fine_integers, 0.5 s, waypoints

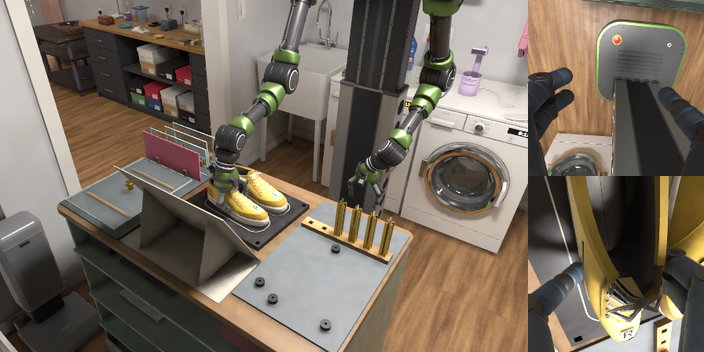R 590 -155 930, -31 4 -95, -95 6 32, 55, tips 0 -38 145, 12 33 146, -12 35 146. L 186 141 827, 0 0 -100, 0 -100 0, 83, tips 0 51 145, 12 -49 147, -12 -50 146. Base. Camera 1414 562 1748, -67 -49 -55, -59 81 0
58959,-15534,92974,19921,-21271,-3653,5504,0,-3821,14513,1151,3327,14592,-1152,3458,14642,18592,14095,82704,-31386,-2,65,8340,0,5101,14509,1152,-4945,14656,-1151,-4955,14636,0,0,0

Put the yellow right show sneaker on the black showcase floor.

58910,-15554,92603,19927,-21278,-3656,4108,0,-3446,14456,1151,3109,14541,-1152,3231,14640,18600,14097,82700,-31387,-2,51,8355,0,5127,14507,1152,-4933,14650,-1151,-4960,14617,1,4,0
